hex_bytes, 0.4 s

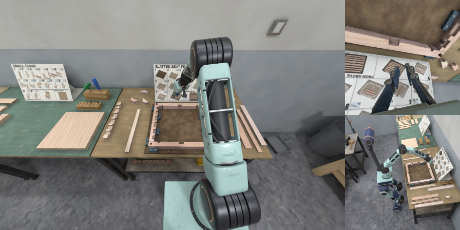R 25 579 715, -23 88 42, -87 1 -49, 22. Base. Head 0 49. Camera 688, 0 75 66, 100 0 0

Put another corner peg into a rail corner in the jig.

8875B27AE7BC7B179DD80800800800800800
